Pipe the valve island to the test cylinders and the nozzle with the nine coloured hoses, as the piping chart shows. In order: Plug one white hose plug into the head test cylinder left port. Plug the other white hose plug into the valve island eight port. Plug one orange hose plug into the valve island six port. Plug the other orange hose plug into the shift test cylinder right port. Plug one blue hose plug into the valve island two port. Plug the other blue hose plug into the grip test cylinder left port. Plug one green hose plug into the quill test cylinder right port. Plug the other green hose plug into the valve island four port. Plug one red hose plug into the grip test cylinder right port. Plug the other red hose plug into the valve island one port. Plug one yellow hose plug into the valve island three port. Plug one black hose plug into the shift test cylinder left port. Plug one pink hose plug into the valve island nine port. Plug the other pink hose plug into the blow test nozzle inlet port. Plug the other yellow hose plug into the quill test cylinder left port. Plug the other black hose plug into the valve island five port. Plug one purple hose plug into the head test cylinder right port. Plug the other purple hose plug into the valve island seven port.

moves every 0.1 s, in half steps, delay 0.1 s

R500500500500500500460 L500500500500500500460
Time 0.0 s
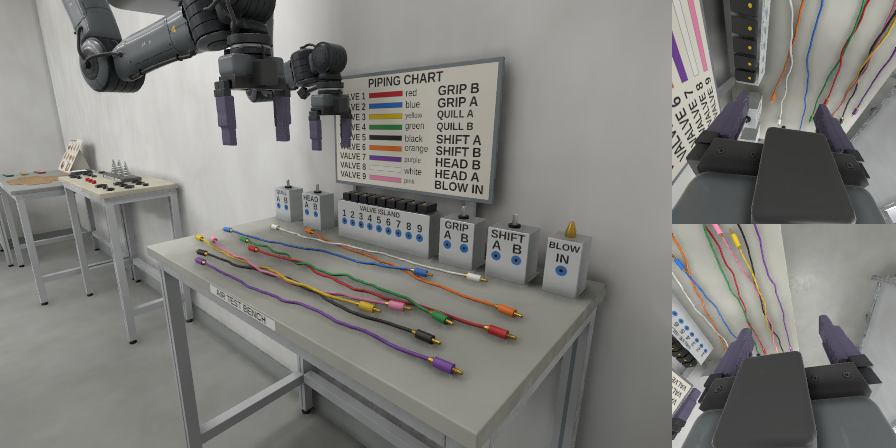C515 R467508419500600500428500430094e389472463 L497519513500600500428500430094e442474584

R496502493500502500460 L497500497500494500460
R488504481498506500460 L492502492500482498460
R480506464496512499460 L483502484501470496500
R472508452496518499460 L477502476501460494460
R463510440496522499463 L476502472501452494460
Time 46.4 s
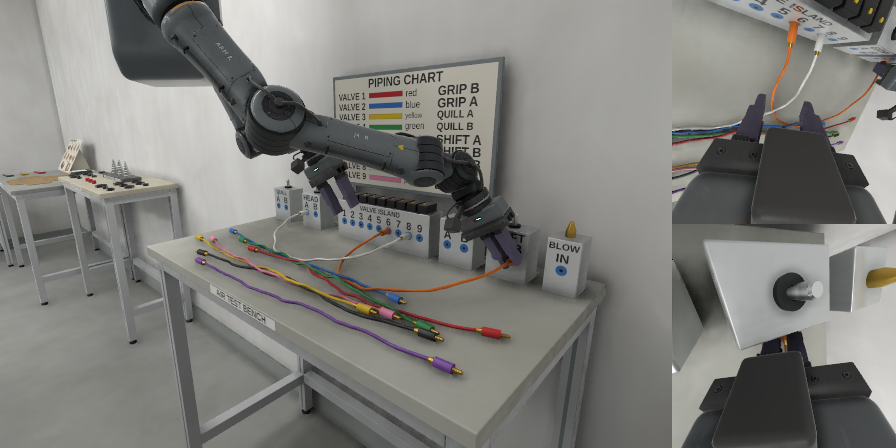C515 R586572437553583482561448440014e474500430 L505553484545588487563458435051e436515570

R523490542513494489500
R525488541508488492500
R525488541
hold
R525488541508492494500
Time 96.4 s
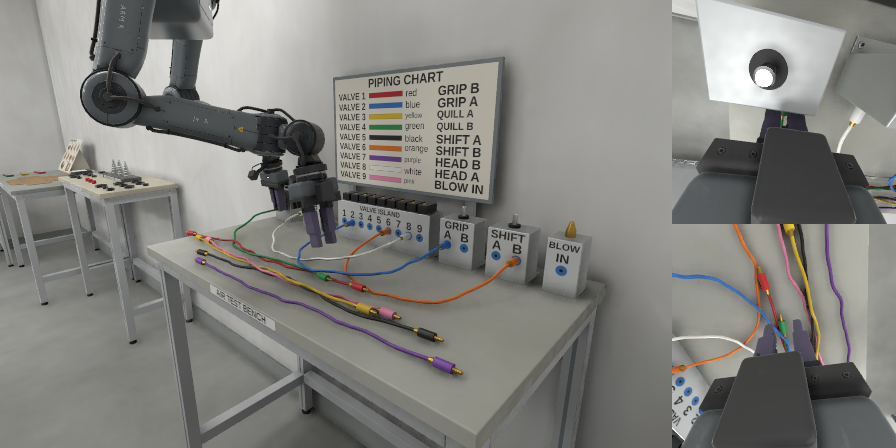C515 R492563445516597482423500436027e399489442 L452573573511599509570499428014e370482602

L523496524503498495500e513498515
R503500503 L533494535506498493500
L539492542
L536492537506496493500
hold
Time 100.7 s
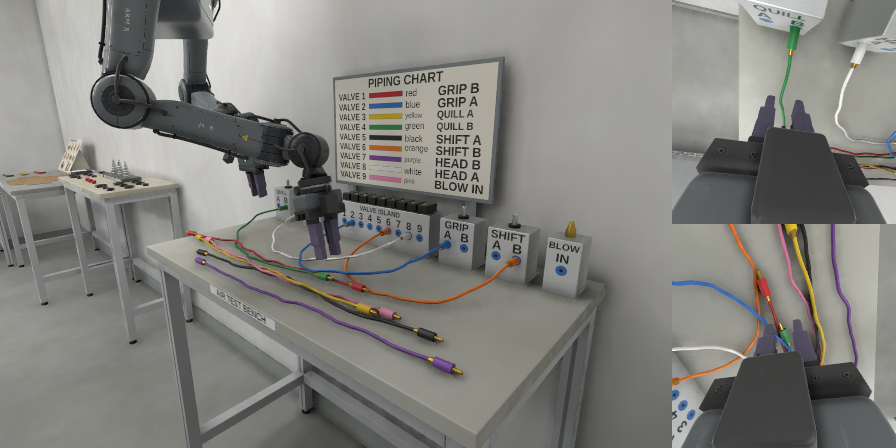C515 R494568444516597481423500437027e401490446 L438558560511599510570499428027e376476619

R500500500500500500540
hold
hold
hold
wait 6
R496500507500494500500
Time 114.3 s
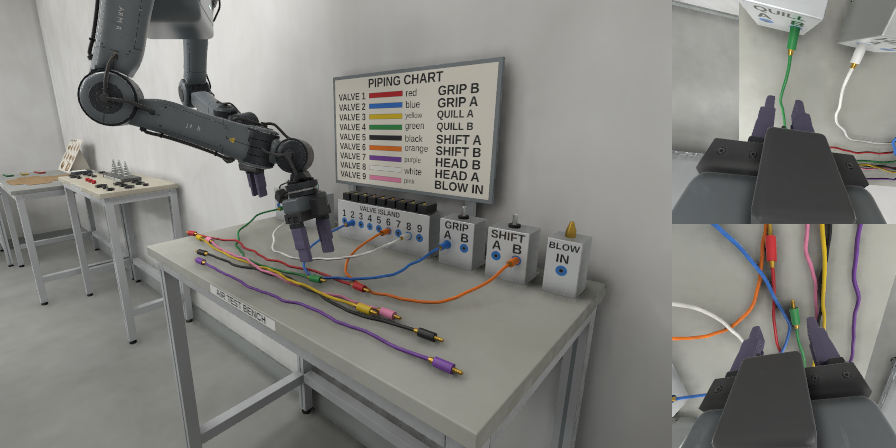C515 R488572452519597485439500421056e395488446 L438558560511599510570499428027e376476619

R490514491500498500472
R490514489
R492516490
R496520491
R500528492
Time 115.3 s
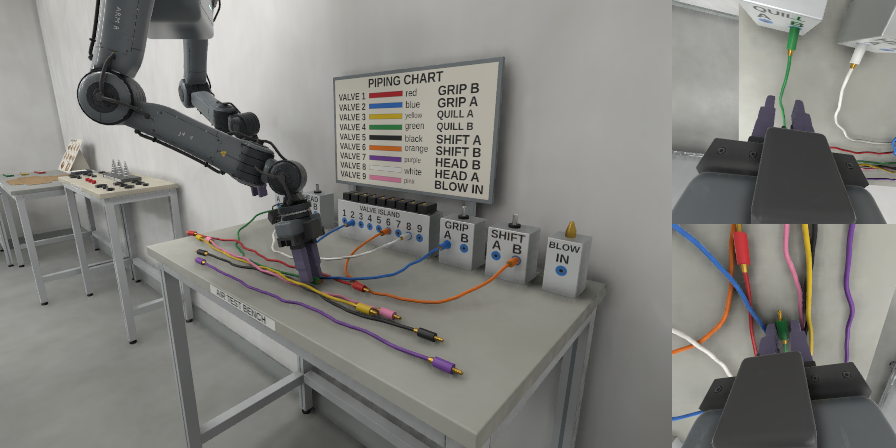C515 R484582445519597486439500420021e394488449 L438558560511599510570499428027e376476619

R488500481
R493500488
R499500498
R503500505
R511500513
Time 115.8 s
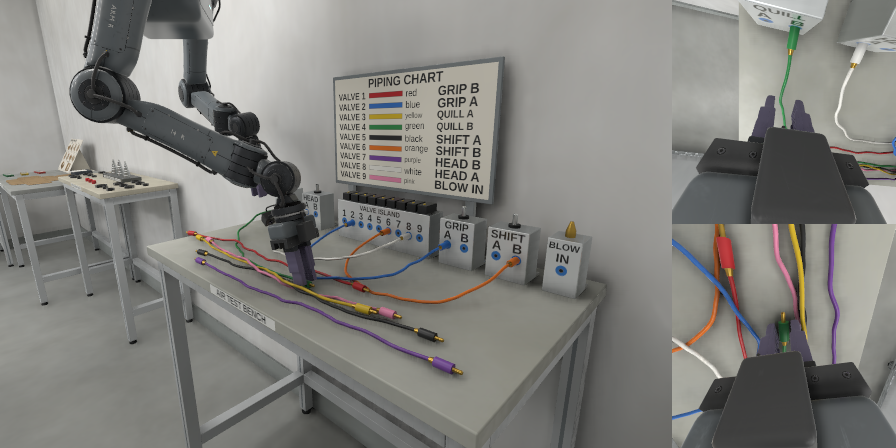C515 R482581442519597486439500420021e391487449 L438558560511599510570499428027e376476619

R516500518
R513500515
hold
R500502502
hold
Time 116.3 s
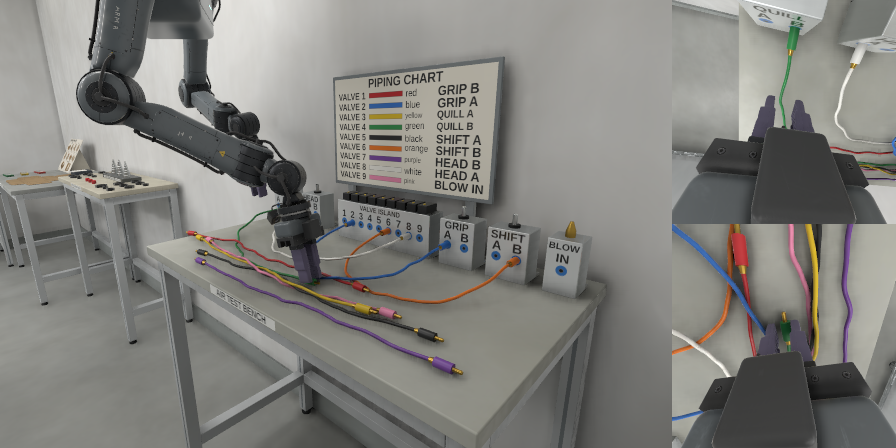C515 R484582445519597485439500420021e394488449 L438558560511599510570499428027e376476619

hold
hold
R496506501
R493512504
hold
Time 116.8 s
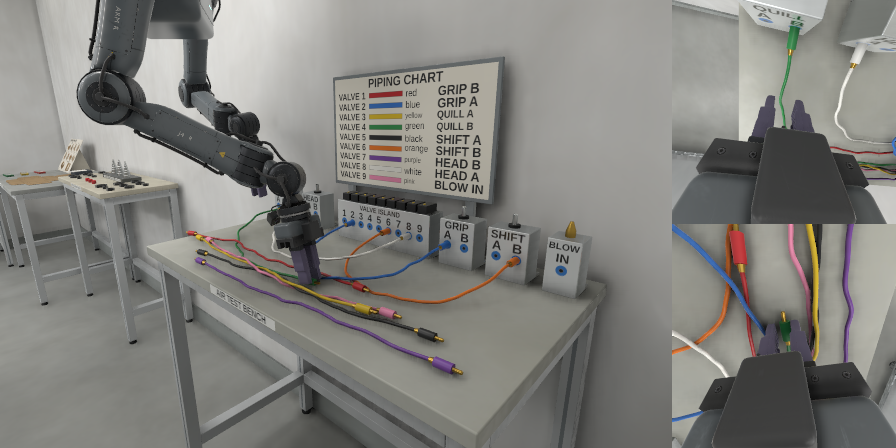C515 R484583445519597485439500420021e394488449 L438558560511599510570499428027e376476619

hold
hold
R500500500500500500480
hold
hold
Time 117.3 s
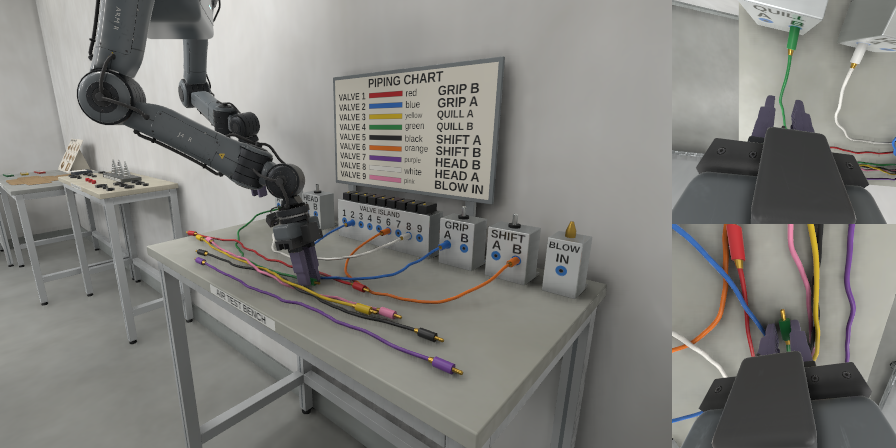C515 R484583445519597486439500420021e394488449 L438558560511599510570499428027e376476619

hold
hold
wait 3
R500482500500496500500
R501462502500490500500
R504444509501474502500
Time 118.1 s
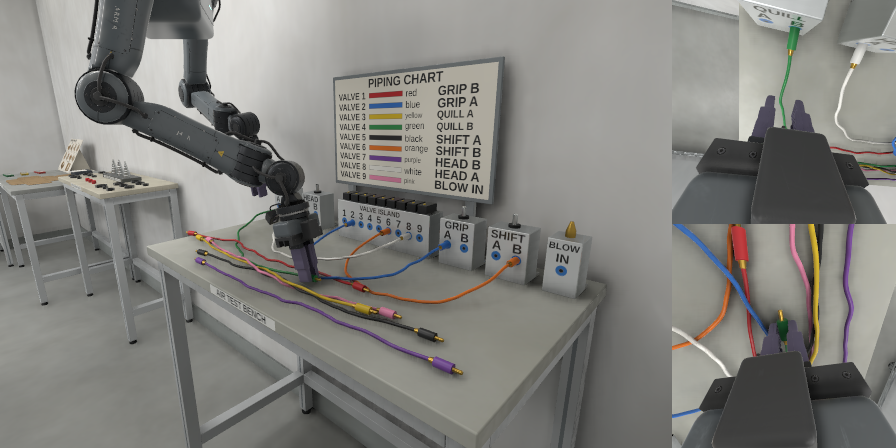C515 R484580445520597486441500419014e393487449 L438558560511599510570499428027e376476619

R511434521503458503500
R523444542503450503500
R534464566503448503500
R541480578504448501500
R543488580504446501500
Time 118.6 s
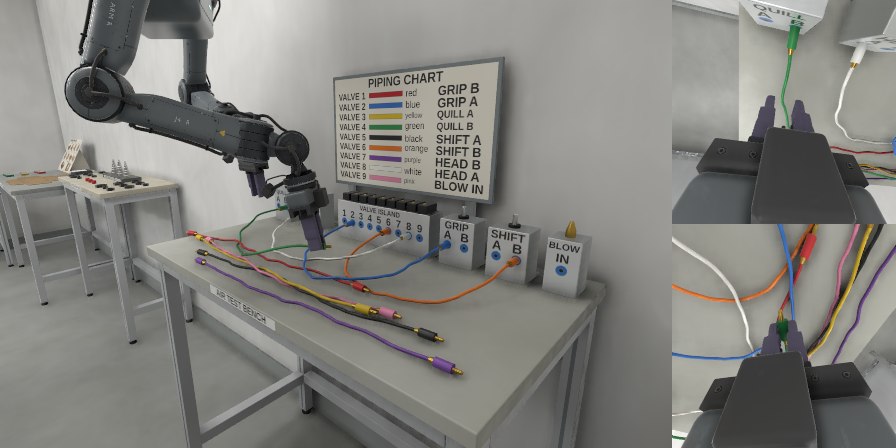C515 R490567457521598497480501402014e391486444 L438558560511599510570499428027e376476619

R542494584503446503500
R542494584505446503500
R540494582505446503500
R538494581503448503500
R540492582503448503500
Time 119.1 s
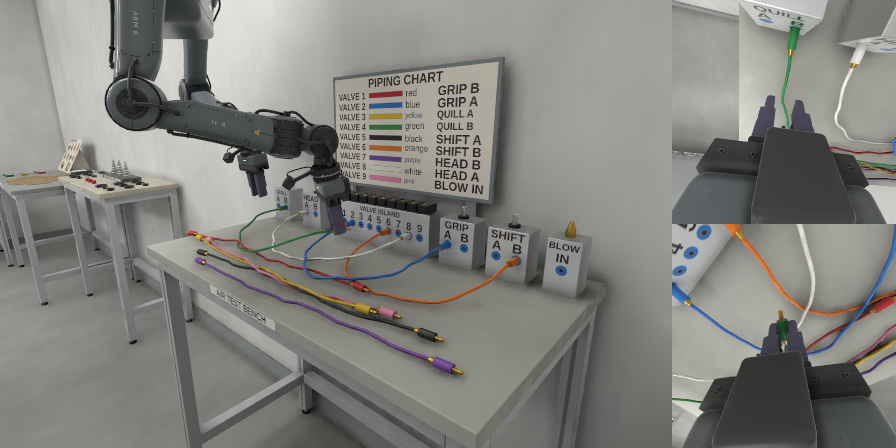C515 R501565480517598511531505405014e405491449 L438558560511599510570499428027e376476619

R538494581505448503500
R535500570504452501500
R531506561504460501500
R526520545502476500500
R523530534
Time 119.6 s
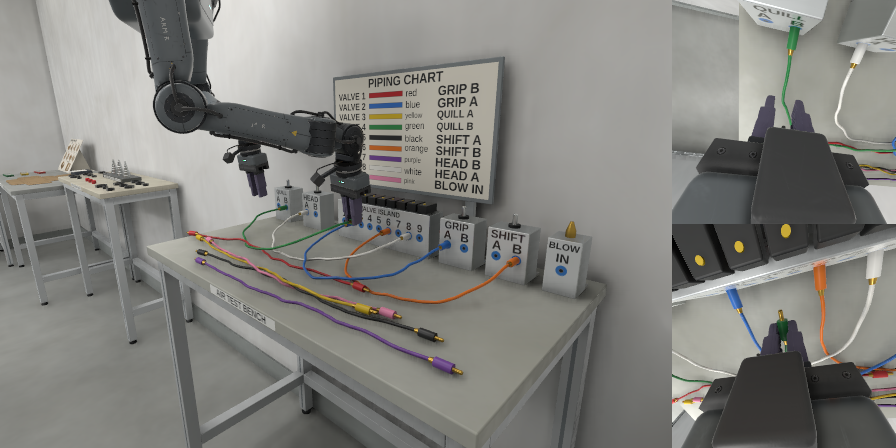C515 R511566499509598519568508427014e423492457 L438558560511599510570499428027e376476619

R517534523500498500500
R513532513
R507520506
hold
hold
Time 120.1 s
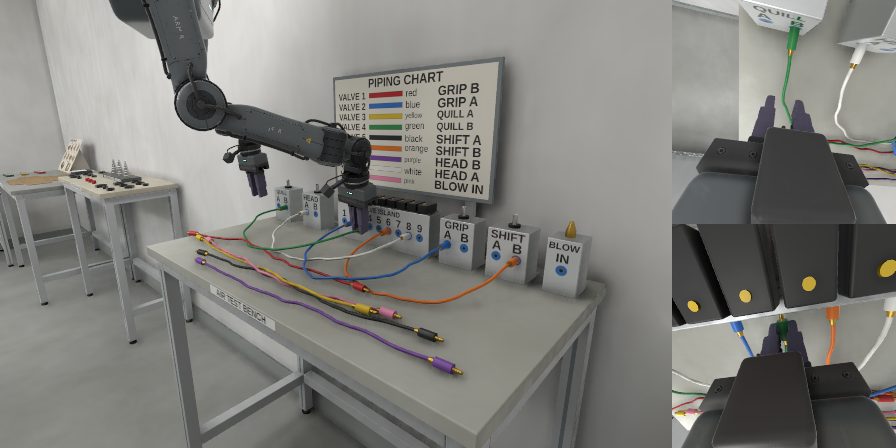C515 R514573504508598519570508429014e432492458 L438558560511599510570499428027e376476619

hold
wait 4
R503498505
R508498510502500500500
R511498513
R512498511
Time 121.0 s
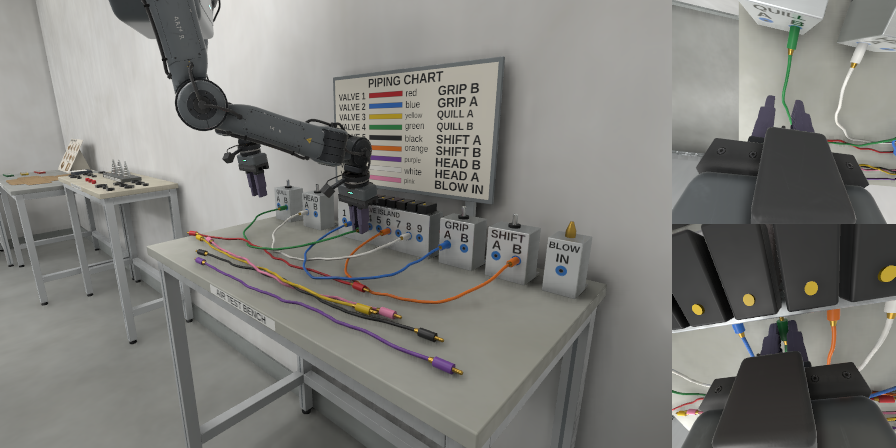C515 R515573505508598520569509429014e433491459 L438558560511599510570499428027e376476619

R510498511
R511496513
R512496511
R510496511503500497500
hold
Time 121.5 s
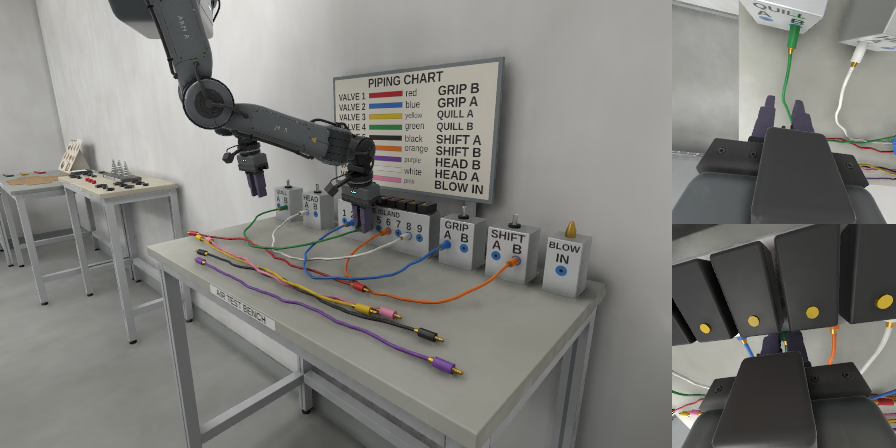C515 R516573506507598519569509429014e436491460 L438558560511599510570499428027e376476619

hold
R511494513503500497500
R520492521505500495500
R526488531
R532486537508500494500
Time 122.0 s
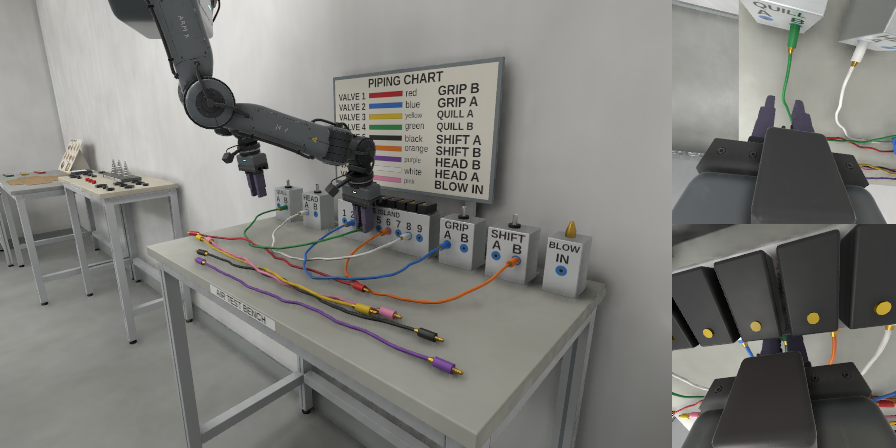C515 R517573507508598520569509428014e436491461 L438558559511599509570499428027e376476619

R532486537508500492500
R526488531506500491500
R515492516503500495500
R501498502502500499500
R497502497502500500500
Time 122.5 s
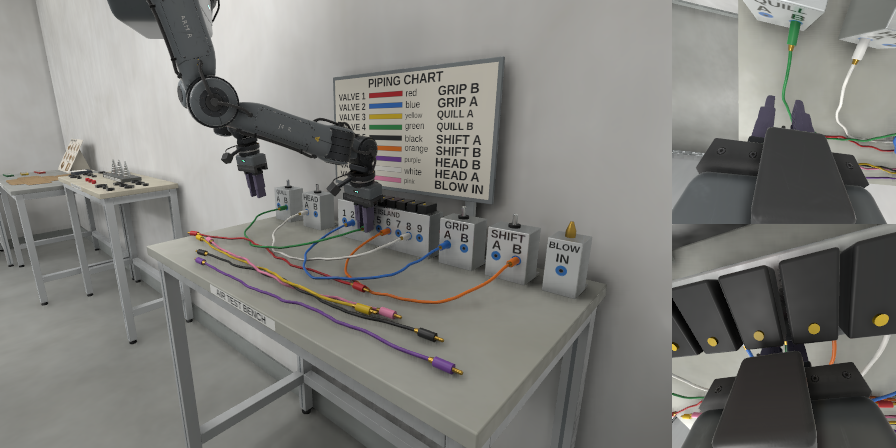C515 R518573508507598519569509428014e438490461 L437558559511599509570499428027e376476619

R495502495500500500500
R498500500500500500500
R503500505
R503498505502500499500
hold
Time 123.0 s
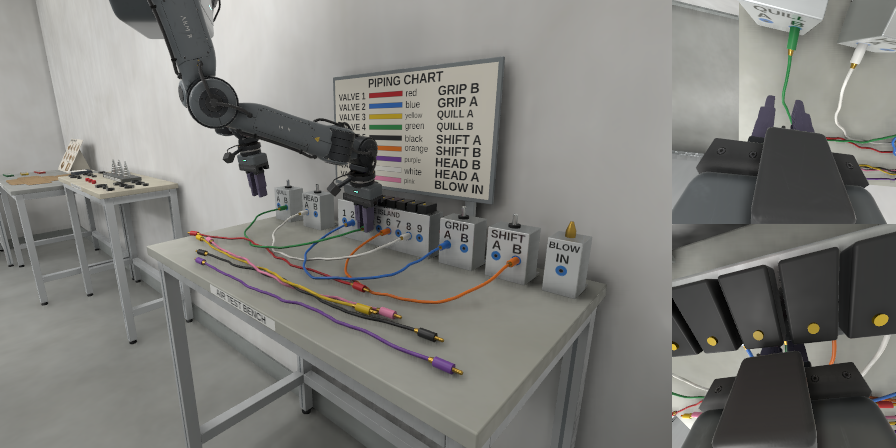C515 R518573508507598519569509428014e437491461 L438558560511599510570499428027e376476619

hold
R503498505500500500510
R503498505500500500507
hold
hold
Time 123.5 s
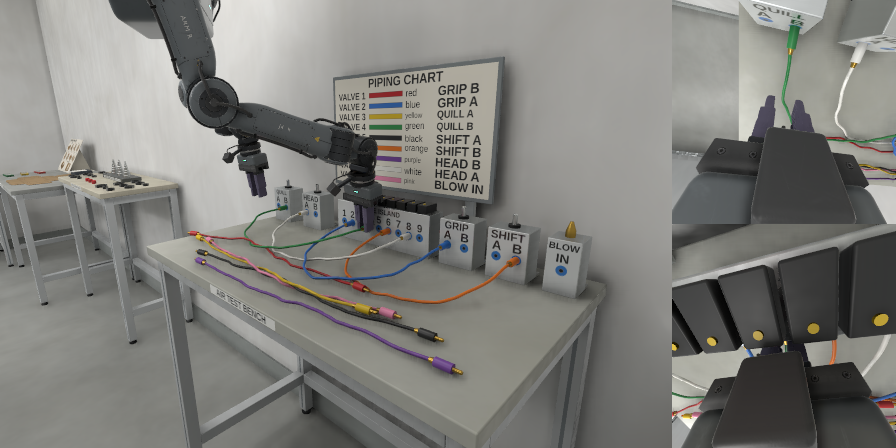C515 R518573508507598519569509428014e437491461 L438558560511599510570499428027e376476619

hold
hold
R500498498 L498500500500498500500
R498486493500502500500 L490504498500490502500
R493470486500506500540 L481508495501478504500
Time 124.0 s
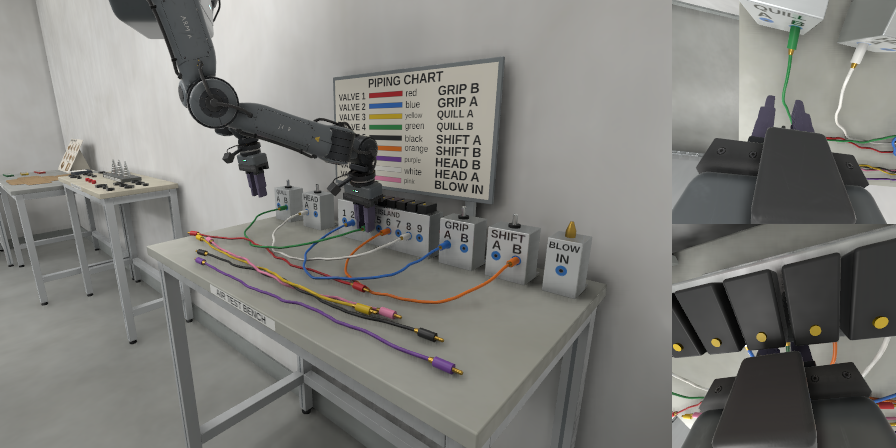C515 R518573509508598520569509428021e437491461 L438558560511599510570499429027e376476619

R488460474498520500540 L467512490502464507500
R485456461498534500540 L462512487502454507500
R485472441498544500540 L454514487502448509500
R489492425496548499531 L452516486502448511500
R491504418494550499500 L452516485502448511500
